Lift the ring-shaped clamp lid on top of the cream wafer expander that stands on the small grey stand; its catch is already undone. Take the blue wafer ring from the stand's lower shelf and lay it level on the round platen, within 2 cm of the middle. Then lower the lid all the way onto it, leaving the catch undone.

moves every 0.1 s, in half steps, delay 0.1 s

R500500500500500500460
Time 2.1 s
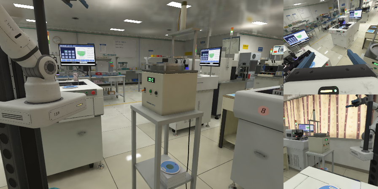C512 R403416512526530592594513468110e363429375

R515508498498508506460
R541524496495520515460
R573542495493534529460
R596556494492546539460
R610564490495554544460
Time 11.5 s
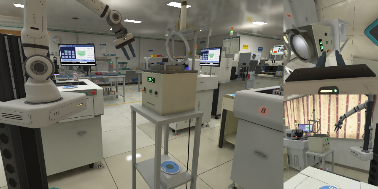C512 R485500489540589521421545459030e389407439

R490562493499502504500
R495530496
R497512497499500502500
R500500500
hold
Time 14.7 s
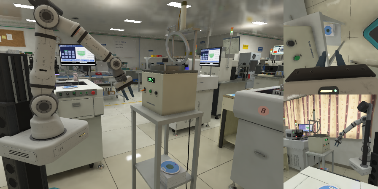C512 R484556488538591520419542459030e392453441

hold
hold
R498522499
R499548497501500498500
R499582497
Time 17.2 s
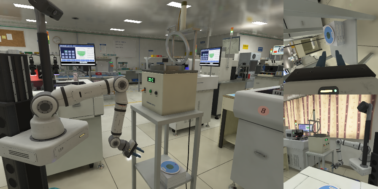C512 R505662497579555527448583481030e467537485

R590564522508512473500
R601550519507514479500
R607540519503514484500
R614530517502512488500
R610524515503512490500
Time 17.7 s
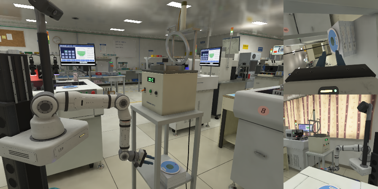C512 R530678502592535520466594492030e467567485

R591514511502510494500
R564508509501506496500
R536502507
R516500503
hold
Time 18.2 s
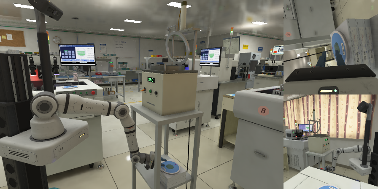C512 R547682504594531515469595495030e467575482

hold
hold
R500502500
R498506499
R497510497
R497510497
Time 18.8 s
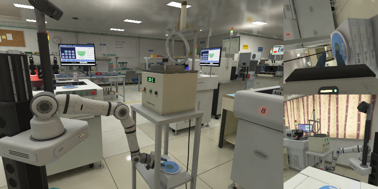C512 R547682504594531515469595495030e467576482

R497512497
R499512497
R500512500
R502510501
R500512500
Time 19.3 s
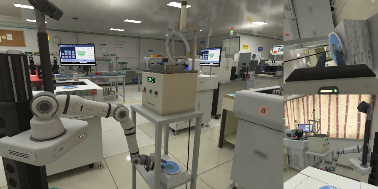C512 R547685504594531515469595495030e466579481

R498512499
R500498500
R500498500
hold
hold
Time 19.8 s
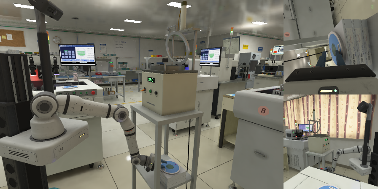C512 R547686504594531515469595495030e466579481

hold
hold
R489500496
R477500493
R467500492
R463500491
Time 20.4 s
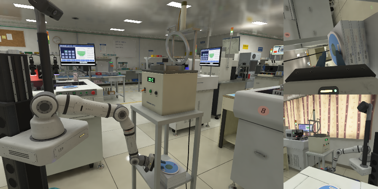C512 R544686503594531515469595495030e466578482

R465500491
R471498491
R483494495
R488488498501500498500
R477488501502500494500
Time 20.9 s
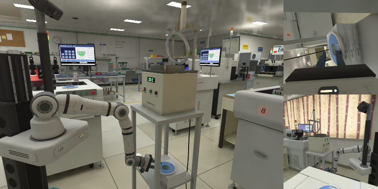C512 R537684501594531515470595495030e466575483

R458492500502500492500
R446500498501500490500
R447504496502502488500
R465506499501500490500
R487502500
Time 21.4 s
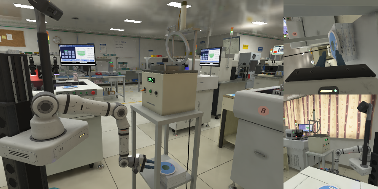C512 R525684501596523515477597496030e463579488

hold
hold
hold
R498510499502502494500
R498522499502502488500
R497536501502500482500
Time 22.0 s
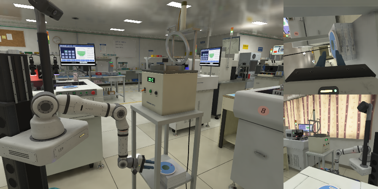C512 R526685501597521515479598497030e462580487

R503536503503498478500
R513530504503500478500
R526518504504500480500
R530508505502500486500
R524502503500500492500
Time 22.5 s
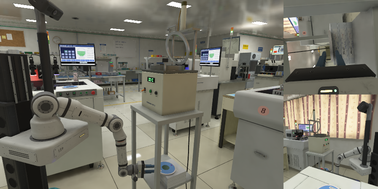C512 R528692501599504515496600499030e456599483

R516498503
hold
hold
hold
R500500500500500500470
hold
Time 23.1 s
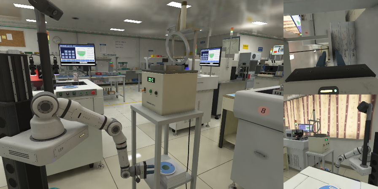C512 R532693502599500515500600500030e455602481

hold
hold
hold
hold
R498494499
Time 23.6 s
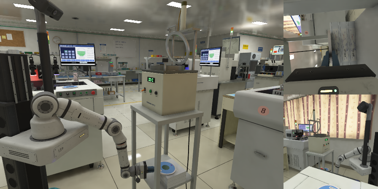C512 R532693502599500515500600500008e455603481

R498484499
R491470501
R477454506
R472454508
R484472505
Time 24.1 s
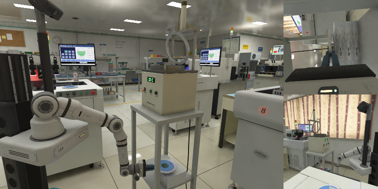C512 R529688502599500515500600499008e457596484

hold
hold
hold
R491486503500492508500
R477472507498486518500
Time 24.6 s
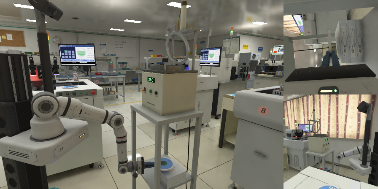C512 R527684503599500515500600499008e459591486

R462454509495478530500
R450446507491472537500
R442434503487470542500
R435428499484472543500
R430418491482476545500
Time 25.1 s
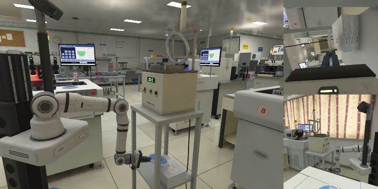C512 R516672504589530534472595489008e468557486

R426408481482480545500
R423398472480486544500
R423394466478492543500
R426392460479496542500
R431388460480498538500
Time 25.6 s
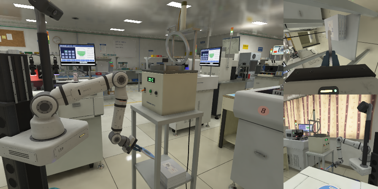C512 R497648498566566535442575469008e462512479

R440382463484500533500
R449376468485500527500
R460372473487502523500
R469368480490502520500
R479364485493502517500
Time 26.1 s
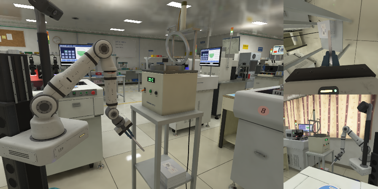C512 R484617490548584525426554461008e437474464

R487364488494500513500
R494362492493500508500
R499362496496500505500
R501360498498500506500
R504360499499500504500
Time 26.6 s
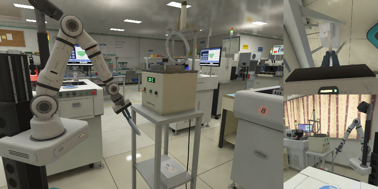C512 R482587487541589521421546459008e411458451

R506360502
R507360504497500501500
R509360505
R511362505
R512362508
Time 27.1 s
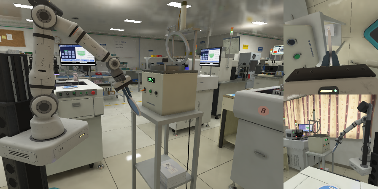C512 R483548488539590520420544458008e386452438

R512362510
R514362510
R514364510503500499500
R517364514503498497500
R518364516504498495500
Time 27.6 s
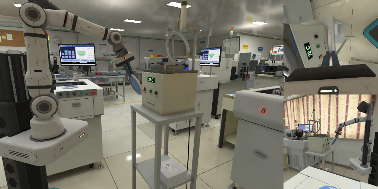C512 R485517490539590521421544458008e381452435

R523364520502500492500
R530366524505500489500
R541368531510500482500
R551374537513498477500
R567394548517500465500
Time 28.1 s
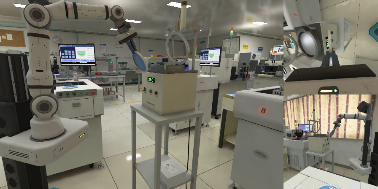C512 R492483495546585525425552460008e385452438

R582416559522500457500
R592448566525500453500
R600476569525500453500
R605520568521500460500
R604552564516500469500
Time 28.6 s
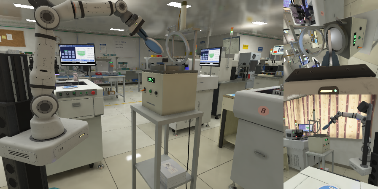C512 R514464511572557539450582473008e395453444

R596582555510500482500
R584594545
R565586535
R545564522
R522532511
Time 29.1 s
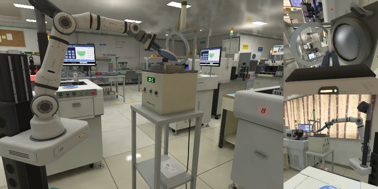C512 R535483523578547542458588478008e410458452

hold
hold
R498500499
hold
R500508500
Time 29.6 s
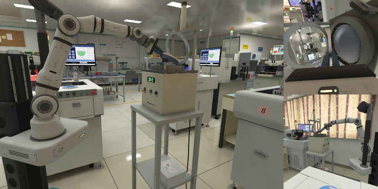C512 R536485524578547542459588478008e411458453

R498520499
R497528501
R497526501
R498518499
R500512500
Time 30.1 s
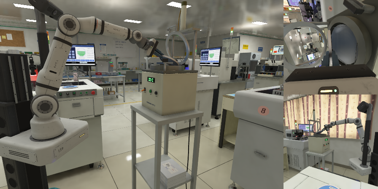C512 R536490524578547542459588478008e410458453

R500506500
hold
hold
hold
R500502500499502502522
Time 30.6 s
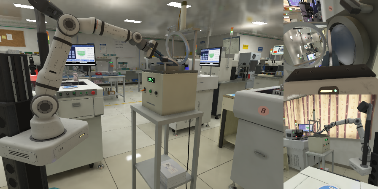C512 R536491524578546542459589479008e410458453

hold
hold
hold
hold
hold
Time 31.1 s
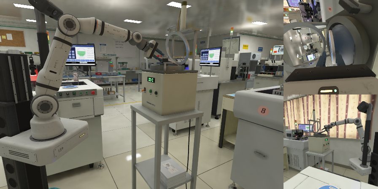C512 R536492524578547541459588479030e410458453

R500506500496500505500
R498518499492500512500
R496528499490500520500
R495534496488500524500
R495532496488500526500
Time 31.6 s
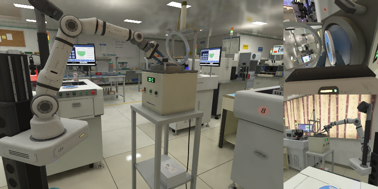C512 R536496524573556538450583474030e412459454

R493530496488500524500
R493526496489500522500
R491520495490500518500
R493516496492500512500
R493512496496500507500
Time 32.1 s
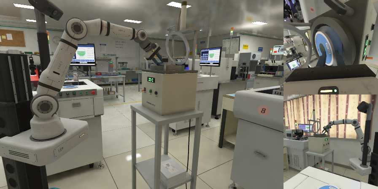C512 R534503523561572532436569466030e418462457

R489502495498500506500
R486488491498500506500
R484474491
R485462493500500500500
R485442493501500496500
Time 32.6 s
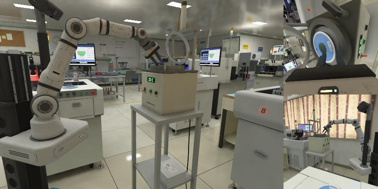C512 R530499521559575531434566465030e416461456

R483418493502500492500
R485398493507500485500
R494388498511500478500
R504390501515500471500
R509394505516500469500
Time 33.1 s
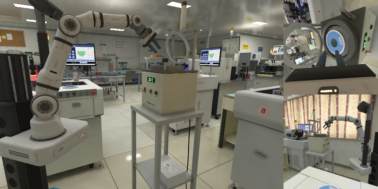C512 R528475520569563536444577470030e410458453

R511398505516500467500
R514400509517500465500
R520406510519500466500
R523404513519500466500
R538412520516500469500
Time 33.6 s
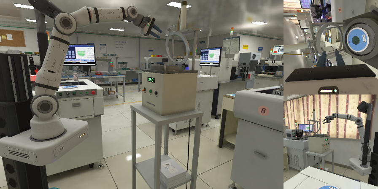C512 R532450522583535543469594484030e408457451

R559428531513500473500
R580454539510500480500
R593482546506500487500
R585500543
R565510533
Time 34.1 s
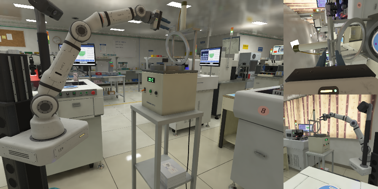C512 R548439531587520545483598491030e421464459

R538508518
hold
R502500501503500499500
hold
hold
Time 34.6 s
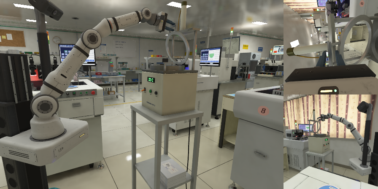C512 R555440534587519545483598492030e432471465

R500500500500500500479
hold
hold
hold
hold
hold
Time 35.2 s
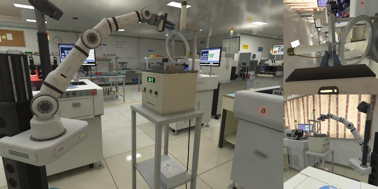C512 R555440534587518545484598492012e432471465

R500504500
R485510495496500505496
R469518486495500509500
R443532474490500518500
R427546467486500525500
R418562462484500533500
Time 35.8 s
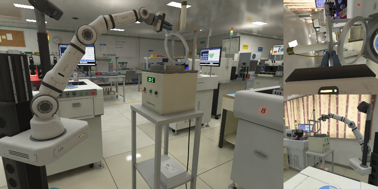C512 R547444530586527544476596488012e422464460

R418572462483500535505
R420580462483500535505
R425588466483500535500
R432594470483500535500
R437598472482500536500
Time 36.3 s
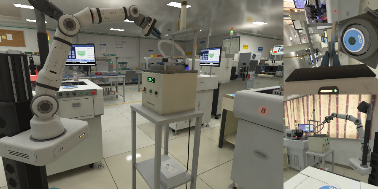C512 R528462520575554538452584475011e407457451

R444600476482500536500
R452602479483500535500
R461598484486500533500
R468594488486500531500
R477584493490500526500
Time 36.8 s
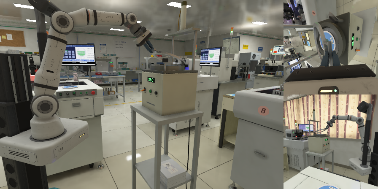C512 R517484514559575530434566465012e404456450

R483574495491500522500
R488558498492500519500
R492546500495500515500
R494532500496500511500
R496522501498502508500
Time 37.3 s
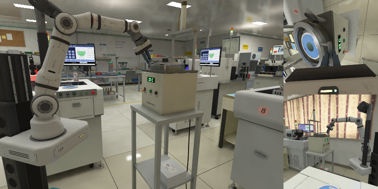C512 R514501512545586523424551460012e408457451

R497514501498502506500
R497512501
R497512501500500506500
R497512501
R497512501500500506500
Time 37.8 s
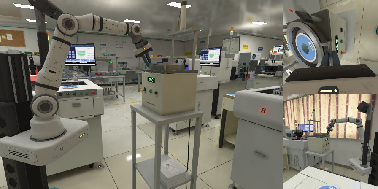C512 R514506512541589521422546458012e410458453

R497510501
R497512501499502504500
hold
hold
R500500500500500500500
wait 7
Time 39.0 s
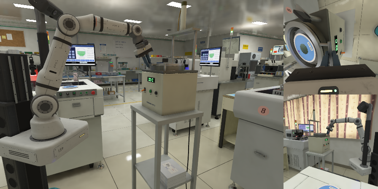C512 R514506512541589521421546458012e410458453

R500500500500500500520
hold
hold
hold
hold
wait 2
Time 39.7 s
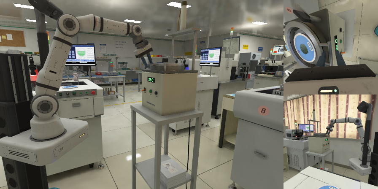C512 R514506512541589521421546458032e410458453

R494494498499500502500
R489486496
R478462491499502502500
R467432486
R460408481
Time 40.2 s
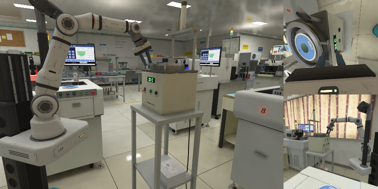C512 R510499511540590520420544459032e407457451

R457400478
R460410479
R467426484
R480454492
R490480497
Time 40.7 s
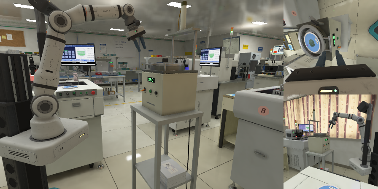C512 R501479506540590520420545459032e402455448

R498496499
hold
hold
hold
hold
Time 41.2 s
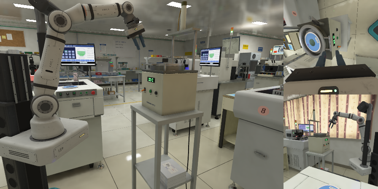C512 R500478506540590520420544459032e402455448

hold
hold
hold
hold
hold
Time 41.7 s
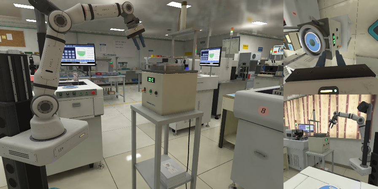C512 R500478506540590520420544459032e402455448

done
